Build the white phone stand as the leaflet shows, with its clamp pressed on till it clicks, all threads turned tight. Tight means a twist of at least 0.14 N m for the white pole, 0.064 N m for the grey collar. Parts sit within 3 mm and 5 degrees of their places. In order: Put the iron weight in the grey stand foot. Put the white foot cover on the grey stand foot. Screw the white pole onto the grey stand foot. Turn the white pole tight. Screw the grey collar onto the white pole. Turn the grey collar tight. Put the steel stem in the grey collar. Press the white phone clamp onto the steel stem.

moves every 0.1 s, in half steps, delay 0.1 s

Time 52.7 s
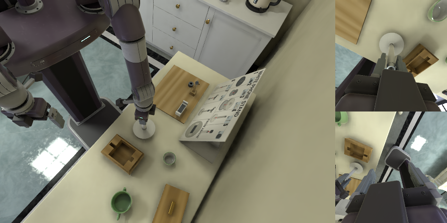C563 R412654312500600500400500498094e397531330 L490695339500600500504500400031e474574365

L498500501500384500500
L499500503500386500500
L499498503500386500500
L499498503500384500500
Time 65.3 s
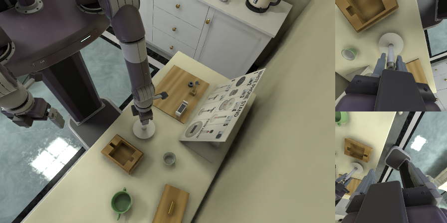C563 R412654312500600500400500498094e397531330 L490696339499600500442500581031e474575365

L498498501502390499500
L498500501502390499500
L498500501500390500500
L501498502500388500500
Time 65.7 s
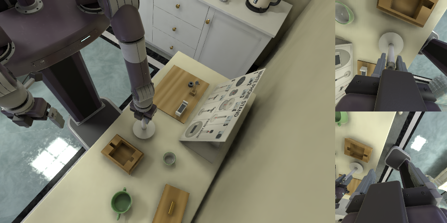C563 R412654312500600500400500498094e397531330 L489696339500600500403500525031e474575365

L499498503500388500500
L499500503500390500500
L498500501500390500500
L498498501500390500500
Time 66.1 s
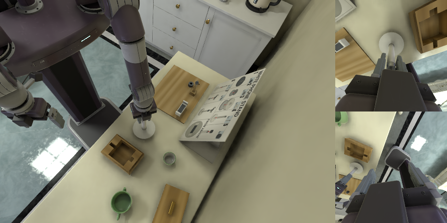C563 R412654312500600500400500498094e397531330 L490696339500600500415500447031e474575365

L498498501500390500500
L499498503500390500500
L499498503500390500500
L499498503500390500500
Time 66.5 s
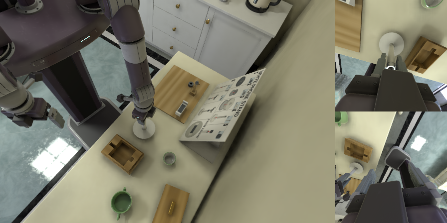C563 R412654312500600500400500498094e397531330 L489696339500600501479501402031e474575365

L498500501500390500500
L500500500500390500500
L501498502500390500500
L499498503499388498500
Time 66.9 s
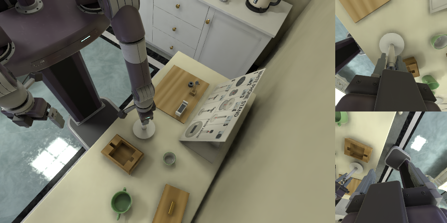C563 R412654312500600500400500498094e397531330 L490696339499600501555501417031e474575365

L499498503499412498500
L498498501500456500500
hold
hold
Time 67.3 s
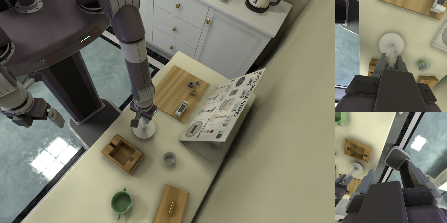C563 R412654312500600500400500498094e397531330 L490696339499600500589501454031e474575365

hold
L499500503500502500469
hold
hold
hold
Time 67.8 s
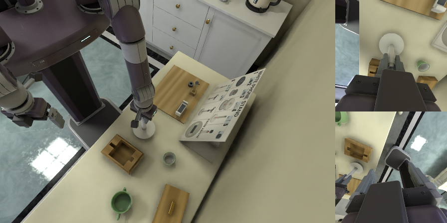C563 R412654312500600500400500498094e397531330 L490696339499600500588501453020e474575365

L499504503
L499506503
L499508503
hold
hold
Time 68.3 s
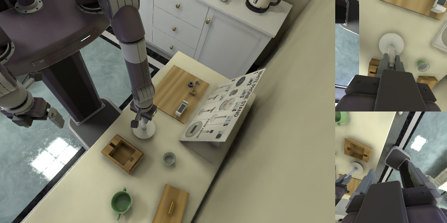C563 R412654312500600500400500498094e397531329 L490696339500600500588501453020e474575365

hold
L499508503500524500500
L499508503500568500500
L499508503500602500500
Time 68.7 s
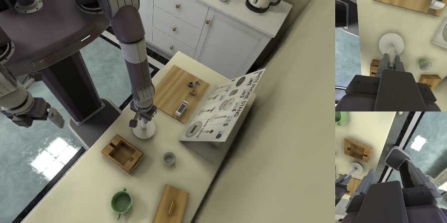C563 R412654312500600500400500498094e397531329 L490696339500600500569500428020e474575365

L499508503500614500500
L499508503500614500500
L498508504500614500500
L498508504500616500500
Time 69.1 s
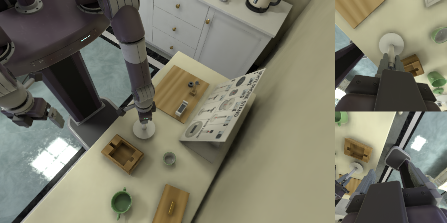C563 R412654312500600500400500498094e397531330 L490696339500600500494500400020e474575365

L498508504500616500500
L498508504500616500500
L498508504500616500500
L498508504500614500500
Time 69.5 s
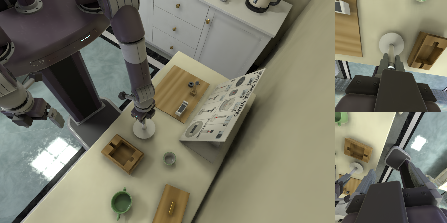C563 R412654312500600500400500498094e397531330 L490696338500600500429500429020e474575365

L498506504500614500500
L498508504500616500500
L498508504500616500500
L499508506500616500500
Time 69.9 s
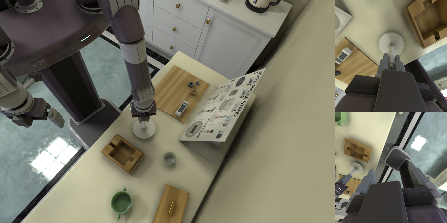C563 R412654312500600500400500498094e397531330 L489696338500600500401500515020e474575365

L501508504500616500500
L501508504500596500500
L501508504500564500500
L501508504500540500500
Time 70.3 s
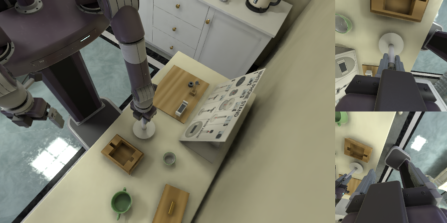C563 R412654312500600500400500498094e397531330 L489696338500600500424500565020e474575365

L501508504500530500500
L499508506500528500500
L499508506500530500500
L501508504500530500500
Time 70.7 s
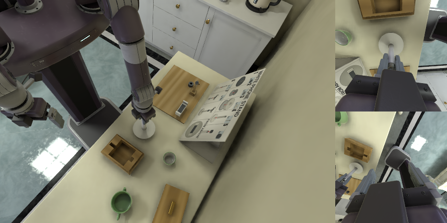C563 R412654312500600500400500498094e397531330 L489696338500600500442500581020e474575365

L501510504500530500500
L501508504500530500500
L501508504500530500500
L499508503500530500500
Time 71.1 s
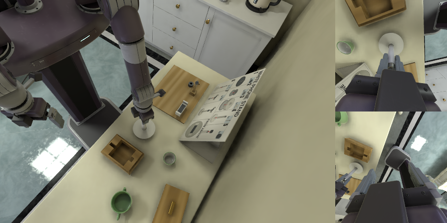C563 R412654312500600500400500498094e397531330 L489696338500600500458500591020e474576365

L499508503500530500500
L501508504500526500500
L501508504500518500500
L499508503500512500500
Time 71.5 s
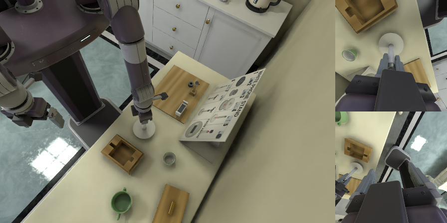C563 R412654312500600500400500498094e397531330 L489696338500600500473500596020e474576365

L499508503500512500500
L499508503500512500500
L499508503500512500500
L501500502500498500500
